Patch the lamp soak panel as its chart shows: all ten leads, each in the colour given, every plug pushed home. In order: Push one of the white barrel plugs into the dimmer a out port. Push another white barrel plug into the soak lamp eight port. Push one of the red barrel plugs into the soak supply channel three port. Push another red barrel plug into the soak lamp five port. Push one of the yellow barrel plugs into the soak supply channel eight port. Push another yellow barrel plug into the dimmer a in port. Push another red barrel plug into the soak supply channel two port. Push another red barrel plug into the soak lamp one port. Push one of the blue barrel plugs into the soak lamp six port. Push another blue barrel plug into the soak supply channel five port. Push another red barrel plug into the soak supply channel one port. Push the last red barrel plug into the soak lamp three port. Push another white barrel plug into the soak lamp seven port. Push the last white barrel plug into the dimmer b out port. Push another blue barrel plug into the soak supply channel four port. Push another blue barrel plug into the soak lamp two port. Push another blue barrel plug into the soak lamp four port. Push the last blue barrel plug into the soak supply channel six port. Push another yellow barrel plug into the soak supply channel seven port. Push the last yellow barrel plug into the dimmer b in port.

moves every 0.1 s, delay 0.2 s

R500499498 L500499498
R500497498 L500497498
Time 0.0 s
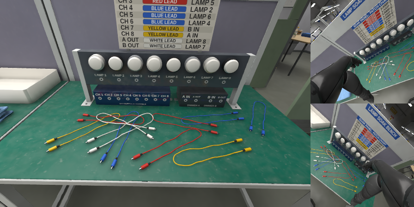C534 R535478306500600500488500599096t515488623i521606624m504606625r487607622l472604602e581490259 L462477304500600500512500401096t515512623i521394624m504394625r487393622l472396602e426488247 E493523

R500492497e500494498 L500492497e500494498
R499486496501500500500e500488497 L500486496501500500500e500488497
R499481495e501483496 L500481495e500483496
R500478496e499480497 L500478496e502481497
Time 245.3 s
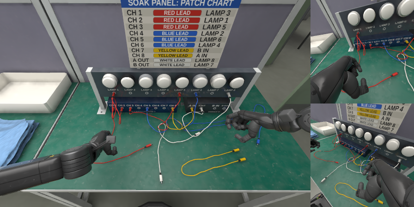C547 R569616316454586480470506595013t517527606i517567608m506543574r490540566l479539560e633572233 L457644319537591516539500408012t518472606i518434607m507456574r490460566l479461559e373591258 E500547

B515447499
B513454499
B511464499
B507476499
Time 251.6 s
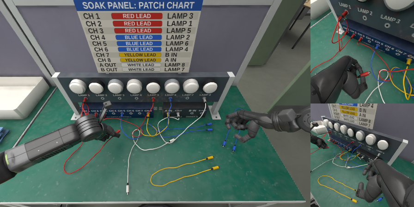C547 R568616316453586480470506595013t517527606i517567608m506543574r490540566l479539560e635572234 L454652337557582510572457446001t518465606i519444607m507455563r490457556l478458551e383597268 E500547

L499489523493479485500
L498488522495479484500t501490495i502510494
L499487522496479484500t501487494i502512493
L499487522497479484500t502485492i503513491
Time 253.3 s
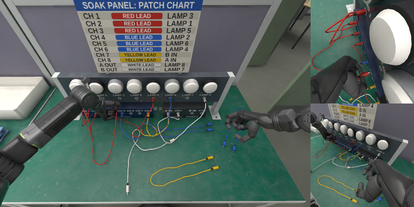C547 R568616316453586480470506595013t517527606i517567608m506543574r490540566l479539560e635572234 L454638366574550545556417500001t518465606i519444607m507455563r490457556l478458551e393601277 E500547

L500500516
L499499512
L499498509
L499498506
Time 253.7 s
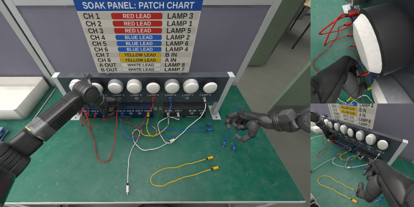C547 R568616316453586480470506595013t517527606i517567608m506543574r490540566l479539560e635572234 L454639372574551543556417502001t518465606i519444607m507455563r490457556l478458551e397599282 E500547

L499498504
L498498504501499500500
L498498504502498500500t502491496i502509495
Lt502489495i502511494
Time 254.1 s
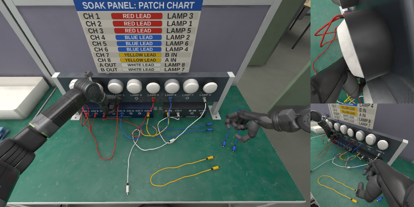C547 R568616316453586480470506595013t517527606i517567608m506543574r490540566l479539560e635572234 L454638375574551543556417502001t518465606i519444607m507455563r490457556l478458551e398599284 E500547

Lt503487493i503513492
Lt503485492i503515491
Lt503483490i503516489
Lt503481489i504518488
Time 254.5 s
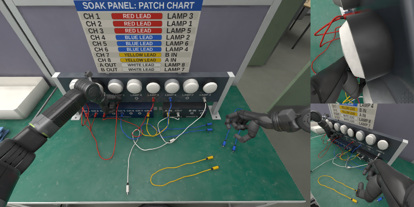C547 R568616316453586480470506595013t517527606i517567608m506543574r490540566l479539560e635572234 L454638376574551545556417501001t517465605i519444607m507455563r490457556l478458551e399599285 E500547

L499498503500498500500
L499497504501497500500
L499497506501497500500t504482489
L499498507
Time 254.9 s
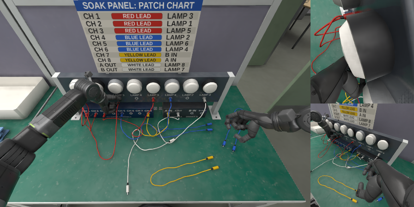C547 R568616316453586480470506595013t517527606i517567608m506543574r490540566l479539560e635572234 L454638376573551545556417502000t517465605i519444607m507455563r490457556l478458551e399599285 E500547

L499497508
L498497510
L498497511
L498497512
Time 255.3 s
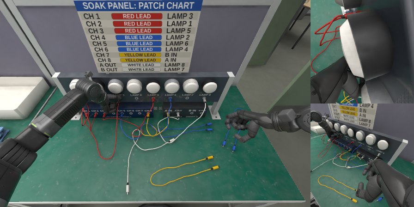C547 R568616316453586480470505595013t517527606i517567608m506543574r490540566l479539560e635572234 L454638377572551547556417503000t517464605i519443608m507455563r490457556l478458551e399599286 E500547

Lt503481489i504520487
hold
hold
hold
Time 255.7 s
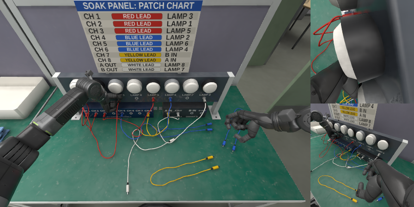C547 R568616316453586480470505595013t517527606i517567608m506543574r490540566l479539560e635572235 L454638379572551547556417503000t516464605i518443608m507455563r490457556l478458551e400599287 E500547

L499499503t504485492i503516490
L499499499t502495498i501506497
L499500499t500501500i499500500
L499499498t500501500i500499500
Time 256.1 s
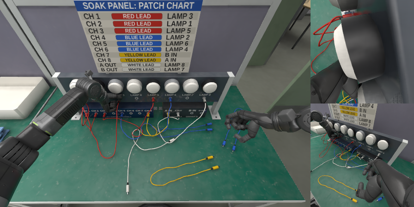C547 R568616316453586480470506595013t517527606i517567608m506543574r490540566l479539560e635572234 L454638379572550548556417503000t515464605i519443608m507455563r490457556l478458551e400599286 E500547

L495496491t500502500i500498500
L489491482500501501500t500503501i500498500
L483486472500502504500t500506500i499494499m500501502r500501501l500501501
L481484466500505507500t501506501i499492499m500501505r500501502l500500503e472488481
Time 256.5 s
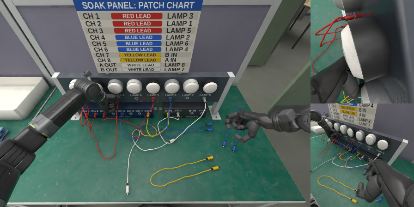C547 R568616316453586480470506595013t517527606i517567608m506543574r490540566l479539560e635572233 L453637375572551548556417503003t515466606i518441608m507455563r490457556l478458551e398599284 E500547

L489490467500512511500t501504500m500502507r500502506l500501504
L498497473500518514500i500498500m500501507r500501504l501503504
L507503478501521516500t501500500m500500506r500503504l501502505
L509505482502521516500r500502503
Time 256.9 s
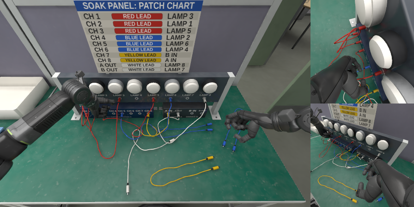C547 R568616316453586480470506595013t517527606i517567608m506543574r490540566l479539560e635572234 L448633363570559540566425496013t516473606i517433608m507457569r490459560l478459554e389596278 E500547

L510506482503521516500r500501503
L509506482505521515500l500500502
L509506482506522515500m500500501
L509506482507522514500r500499501
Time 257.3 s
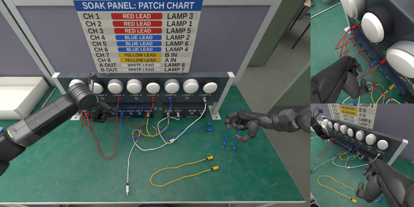C547 R568616316453586480470506595013t517527606i517567608m506543574r490540566l479539560e635572234 L450635355565572524576439476013t517473606i518434608m507457573r490461564l479461558e388594278 E500547

L509506483508521514500r500499501
L510506482509521513500r500499501e495497497
L510506482510521513500
L509506482511521512500r500500501
